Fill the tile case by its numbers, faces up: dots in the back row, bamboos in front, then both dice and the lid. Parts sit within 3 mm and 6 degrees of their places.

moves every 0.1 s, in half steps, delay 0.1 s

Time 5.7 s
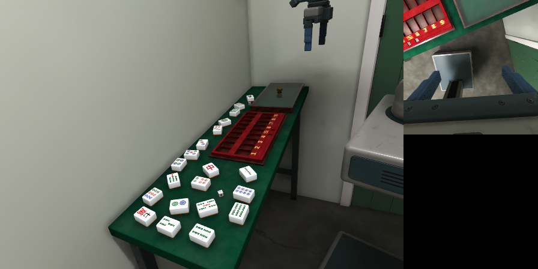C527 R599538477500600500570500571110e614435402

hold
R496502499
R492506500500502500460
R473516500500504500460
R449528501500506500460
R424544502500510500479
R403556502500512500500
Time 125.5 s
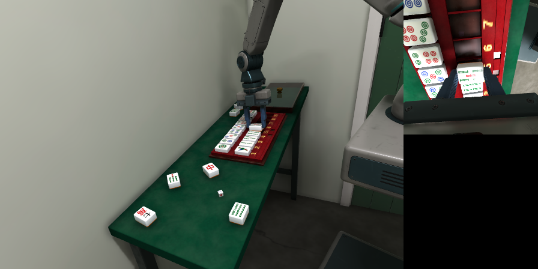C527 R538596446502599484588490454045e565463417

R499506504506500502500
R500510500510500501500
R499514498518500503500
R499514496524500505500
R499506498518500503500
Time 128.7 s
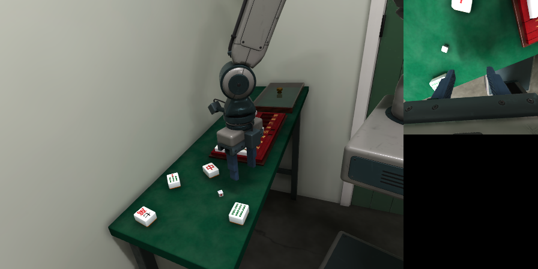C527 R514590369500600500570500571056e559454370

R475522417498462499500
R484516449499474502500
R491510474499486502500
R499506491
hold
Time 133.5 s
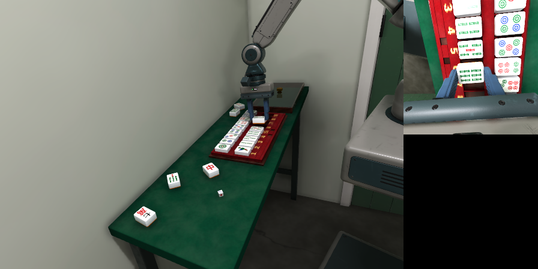C527 R542593454502599484412509546045e596468445

R500514500
R501508504
R498506506502500501500
R499506504504500501500
R498510499510500503500
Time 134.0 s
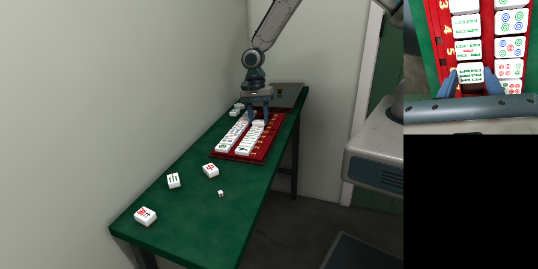C527 R542596455502599484412509546045e595469446

R499512498520500504500
R499512496524500503500
R499508496518500503500
hold
R500500500500500500500
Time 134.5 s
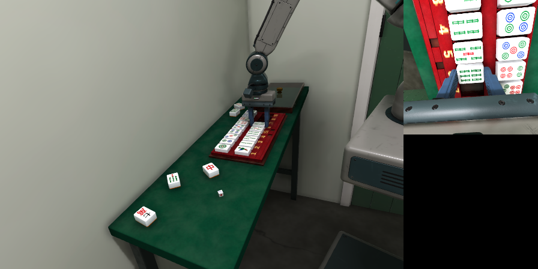C527 R542599454499600499412500547045e588465439

hold
hold
R500500500500500500511
hold
hold
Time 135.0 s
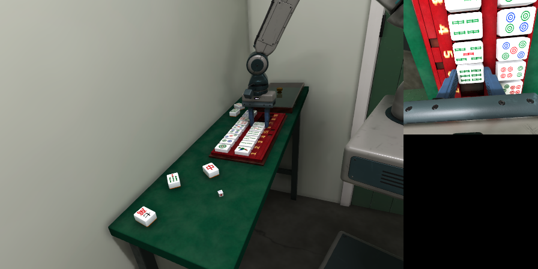C527 R542599454499600499412500547056e588465439

hold
R501498498
R500486500
R500470500
R497456497500502500500
R489454488500504500500
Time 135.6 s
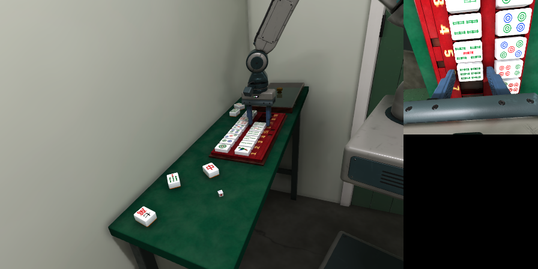C527 R542595454499600499412500547056e590462437

R467464471500510500500
R448482453500516500500
R426494435500524500500
R413498423500528500500
R406500417500530500500
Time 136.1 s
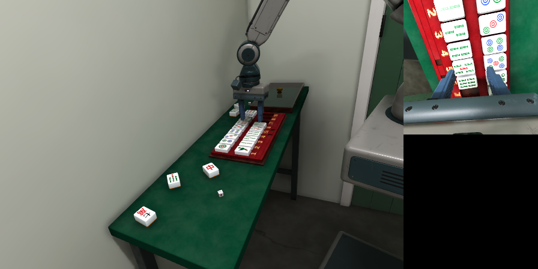C527 R529588443499600499420500559056e580459428

R405500415498530499500
R404500416498530499500
R404500416500530500500
R405500415500530500500
R405500415500530500500
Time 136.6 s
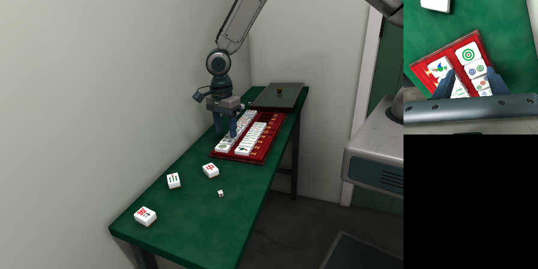C527 R504588421500600499439501579056e562464414

R406502417500530500500
R404506416499530502500
R404512416499530502500
R410518418500530500500
R422522428500526500500
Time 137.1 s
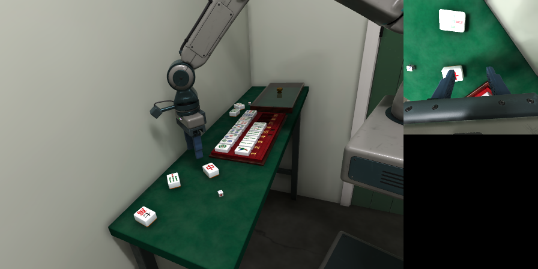C527 R481590400500600499461501592056e548473402

R436522443502520501500
R459516464501512502500
R479510481499506502500
R493504496
R498502499
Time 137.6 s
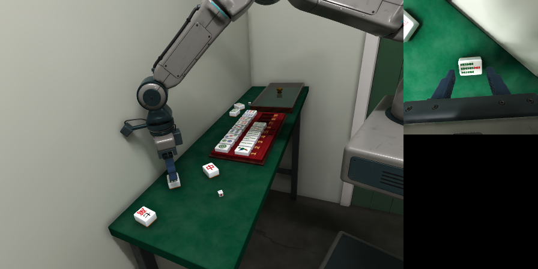C527 R467595387500600499476501597056e538484392

hold
hold
R500510500
R500522500
R500528500
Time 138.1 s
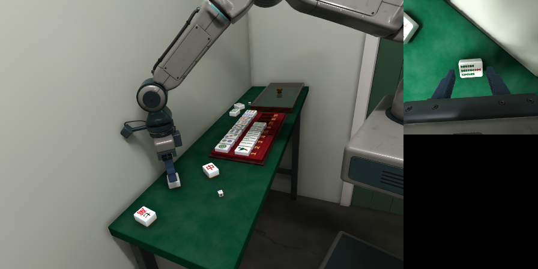C527 R466597387500600499476501597056e538486393

R500526500
R500518500
R500508500500502500484
hold
R502500501500500500500
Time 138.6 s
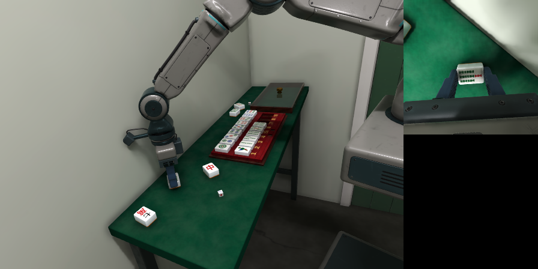C527 R466601387500600499477501597045e537488392

R502500501500500500491
hold
R500498500
R500494500
R500482500e506490508
R502466501
R505446506500498500500
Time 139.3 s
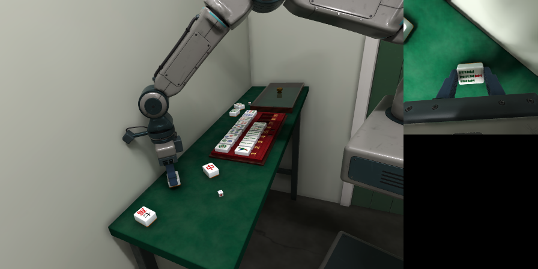C527 R467597387500600499477501597045e538486393

R513434512500494500500
R534438533498490499500
R558454555496484499500
R579476576496476499500
R593492587494472498500
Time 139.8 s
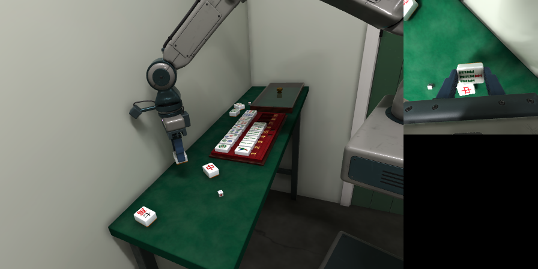C527 R478584398500600497465502594045e548472402

R601500594494470500500
R601500595494470500500
R601498595494470500500
R601500595494470500500
R602500596496470501500
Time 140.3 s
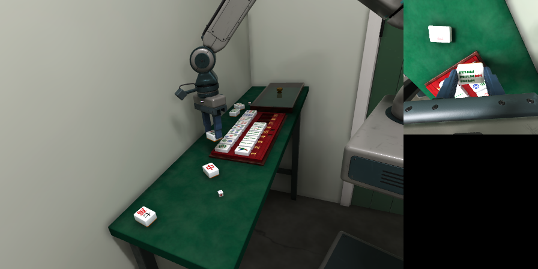C527 R504584423500600492441507580045e567464421

R603500594496470501500
R601504594494468500500
R601510595493468502500
R601518595493470502500
R598522590495472503500
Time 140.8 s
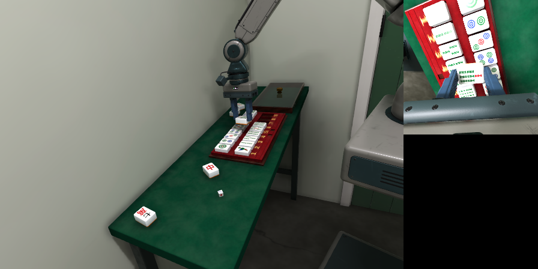C527 R531586448501599487420509560045e588463437

R585524578496476501500
R568524565498480501500
R543520543498486501500
R523512522
R506506506500498500500
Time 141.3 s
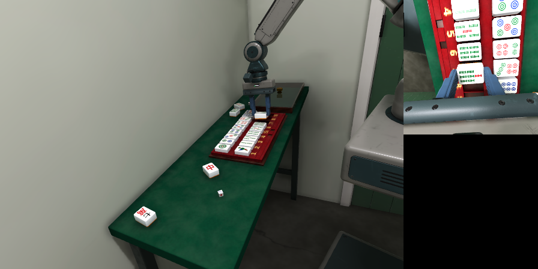C527 R546591463502599484412509547045e599468446

R502502501
hold
hold
R498508499
R499516498
R501518498
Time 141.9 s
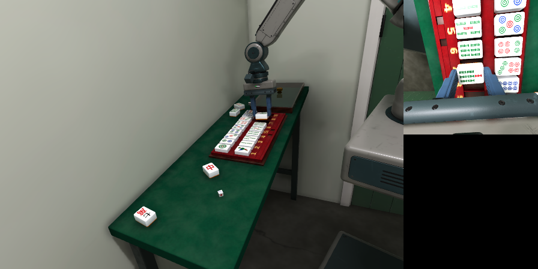C527 R547593463502599484412509546045e599469447

R500512500
R499508502
R497506503
R498508501504498501500
R500510500510498503500
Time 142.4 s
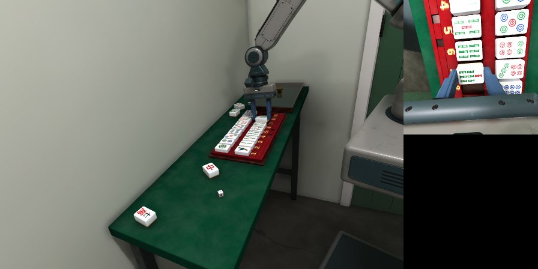C527 R546596463502599484412509546045e598471448

R501512498520500504500
R499512496526502504500
hold
R501502498506500500500
hold
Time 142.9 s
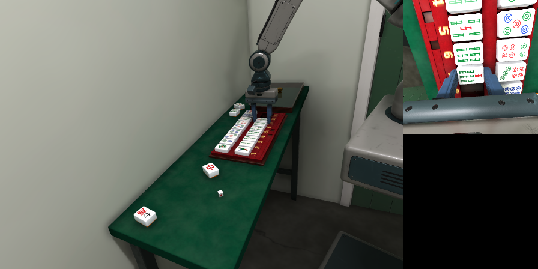C527 R546599462500600499412500547045e592466442

hold
R500500500500500500511
hold
R500498500
R500486500
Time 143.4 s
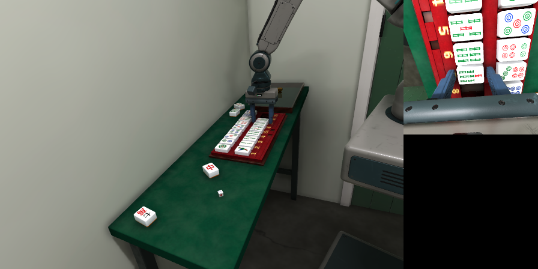C527 R547599462500600499412500547056e592466442

R500474500
R497462503500504500500
R495456511500514500500
R485466529500534500500
R473484546500556500500
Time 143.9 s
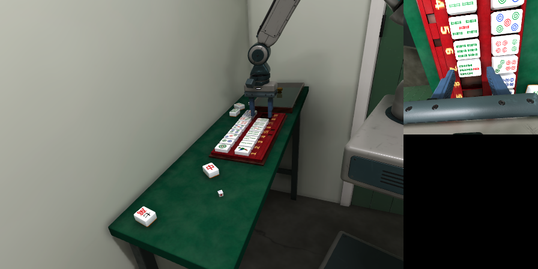C527 R546591464500600499414500551056e594462439

R462496564500576500500
R456500575500590500500
R455502580500598500500
R452504582500600500500
R452510582500598500500
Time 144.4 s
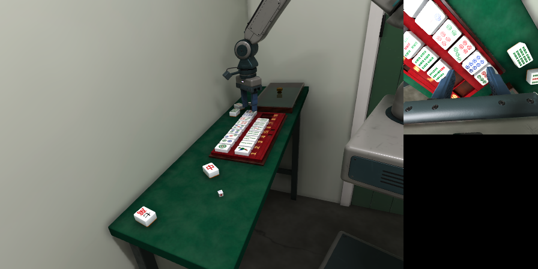C527 R536590480500600499468501595056e586469441

R455516580502596501500
R460520569502584501500
R467518555502568501500
R479514535500544500500
R490510518500522500500
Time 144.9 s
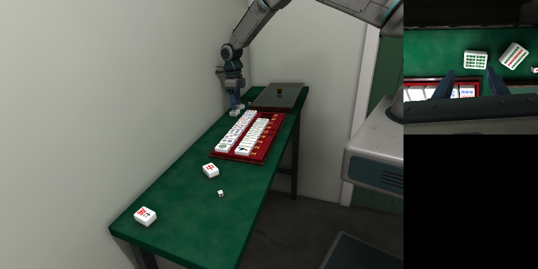C527 R525594499500600499545501589056e574484445

R498506508502508501500
hold
hold
hold
R500510500
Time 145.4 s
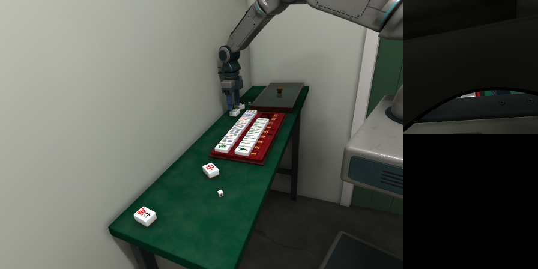C527 R524595502500600500554500584056e572488446

R500522500
R500528500
R500526500
R501518498
R500508500499500502484
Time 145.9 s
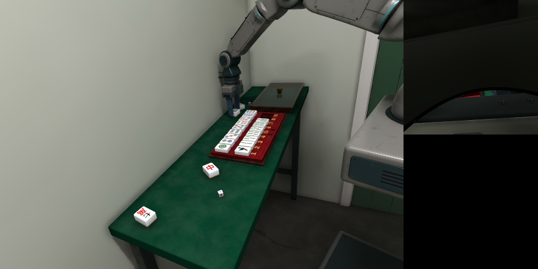C527 R524601502500600500554500584056e571491447

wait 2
R500500500500500500492
hold
R500498500500500500492
R500494500
R500480500
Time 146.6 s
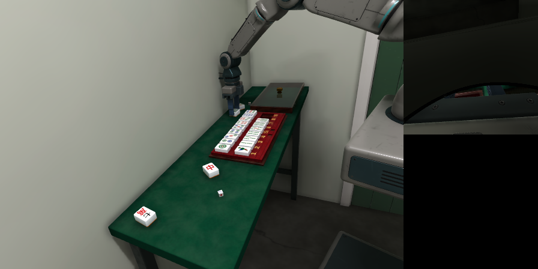C527 R524601502499600499554501584045e572491447

R501464498
R503444497500504500500
R509438492498512499500e516458488
R521452479496530499500e515454484
R534474464495550496500e512456481
